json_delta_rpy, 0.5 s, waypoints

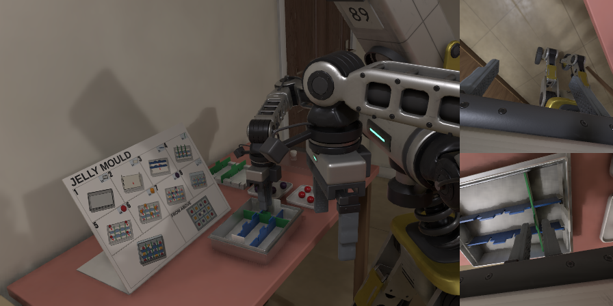R 320 -225 74, 0 0 -100, -57 -82 0, 18. L 289 282 315, 0 0 -100, 0 -100 0, 110. Base. Camera 441 780 647, -3 -92 -38, -99 7 -8

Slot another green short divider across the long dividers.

{"right": {"position": {"x": 23.3, "y": -120.4, "z": 18.6}, "rotation": {"roll": 0.1, "pitch": -0.1, "yaw": 30.0}}, "left": {"position": {"x": -0.1, "y": -0.2, "z": -0.2}}}
